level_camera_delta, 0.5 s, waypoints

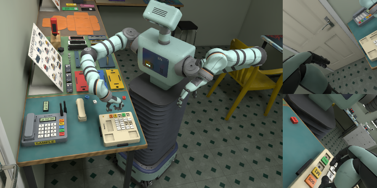R -43 858 940, 0 100 -1, 95 1 32, 15, tips 14 20 91, 14 59 91, 6 36 61. L 265 620 784, 0 100 0, 78 0 63, 81, tips 13 10 103, 18 -89 104, 3 -90 105. Base. Camera 933, 7 61 79, 99 -11 0

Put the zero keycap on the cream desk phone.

R378513638502486500502t500499500i500500500m500501501 L499500500i500500500
